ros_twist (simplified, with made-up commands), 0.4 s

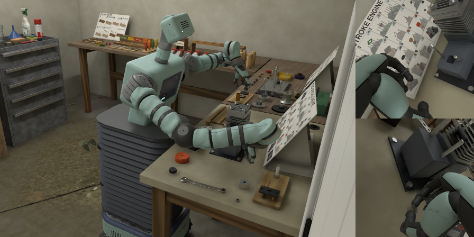R 587 -176 37, 1 -1 -100, -58 81 -1, 3, tips 15 27 90, 15 49 91, 5 37 54. L 418 220 192, 0 0 -100, -91 42 0, 25, tips 13 -14 91, 13 -65 92, 5 -37 62. Base. Camera 817 -1274 694, -41 82 -41, 89 46 3

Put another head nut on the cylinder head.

right_twist: {linear: {x: -0.071, y: -0.035, z: 0.017}, angular: {x: 0.00, y: 0.01, z: -0.66}}
right_gripper: {position: 0.000}
right_thumb: {thumb_x: 0.000, thumb_y: 0.000, thumb_z: 0.000}
right_index: {index_x: 0.000, index_y: 0.000, index_z: 0.000}
right_middle: {middle_x: 0.000, middle_y: 0.003, middle_z: -0.002}
left_twist: {linear: {x: 0.000, y: -0.001, z: 0.000}, angular: {x: 0.00, y: 0.00, z: 0.00}}
left_gripper: {position: 0.025}
left_thumb: {thumb_x: 0.000, thumb_y: 0.000, thumb_z: 0.000}
left_index: {index_x: 0.000, index_y: 0.000, index_z: 0.000}
left_middle: {middle_x: 0.000, middle_y: 0.000, middle_z: 0.000}
cmd_vel: {linear: {x: 0.000, y: 0.000}, angular: {z: 0.000}}
